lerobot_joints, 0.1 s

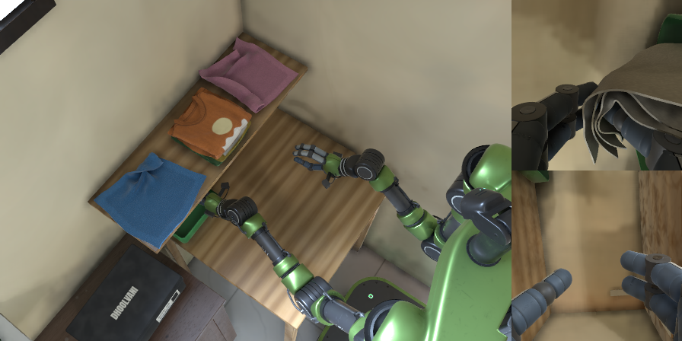R joints 4 -8 134 15 -79 -16, 578 -183 1001, 96 26 -4, 4 0 100, 40, tips 0 -30 145, 12 28 146, -12 28 147. L joints -15 28 72 -20 -54 27, 837 99 925, 99 11 0, 0 0 -100, 0, tips 0 9 147, 12 -6 148, -12 -7 149. Torso joints 548. Base. Camera 187 497 2493, 29 -34 -90, -81 -58 -4
{"right_j1.pos": 4.0, "right_j2.pos": -8.5, "right_j3.pos": 133.7, "right_j4.pos": 14.6, "right_j5.pos": -79.3, "right_j6.pos": -15.7, "right_grip.pos": 32, "right_thumb_x.pos": 0.0, "right_thumb_y.pos": -29.5, "right_thumb_z.pos": 145.3, "right_index_x.pos": 11.5, "right_index_y.pos": 27.8, "right_index_z.pos": 146.4, "right_middle_x.pos": -11.5, "right_middle_y.pos": 28.2, "right_middle_z.pos": 146.5, "left_j1.pos": -15.3, "left_j2.pos": 27.9, "left_j3.pos": 71.8, "left_j4.pos": -20.3, "left_j5.pos": -53.6, "left_j6.pos": 26.7, "left_grip.pos": 0, "left_thumb_x.pos": 0.0, "left_thumb_y.pos": 9.3, "left_thumb_z.pos": 146.9, "left_index_x.pos": 11.5, "left_index_y.pos": -6.3, "left_index_z.pos": 148.1, "left_middle_x.pos": -11.5, "left_middle_y.pos": -7.4, "left_middle_z.pos": 148.6, "t1.pos": 548.3, "forward.pos": 0.0, "left.pos": 0.0, "turn_left.pos": 0.0}

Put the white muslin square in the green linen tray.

{"right_j1.pos": 4.0, "right_j2.pos": -8.5, "right_j3.pos": 133.7, "right_j4.pos": 14.6, "right_j5.pos": -79.3, "right_j6.pos": -15.7, "right_grip.pos": 32, "right_thumb_x.pos": 0.0, "right_thumb_y.pos": -29.5, "right_thumb_z.pos": 145.4, "right_index_x.pos": 11.5, "right_index_y.pos": 28.3, "right_index_z.pos": 146.4, "right_middle_x.pos": -11.5, "right_middle_y.pos": 28.3, "right_middle_z.pos": 146.7, "left_j1.pos": -15.1, "left_j2.pos": 28.7, "left_j3.pos": 70.8, "left_j4.pos": -18.9, "left_j5.pos": -56.0, "left_j6.pos": 25.6, "left_grip.pos": 0, "left_thumb_x.pos": 0.0, "left_thumb_y.pos": -6.0, "left_thumb_z.pos": 140.2, "left_index_x.pos": 11.5, "left_index_y.pos": 5.9, "left_index_z.pos": 142.7, "left_middle_x.pos": -11.5, "left_middle_y.pos": 6.0, "left_middle_z.pos": 142.8, "t1.pos": 548.3, "forward.pos": -0.1, "left.pos": 0.0, "turn_left.pos": 0.0}
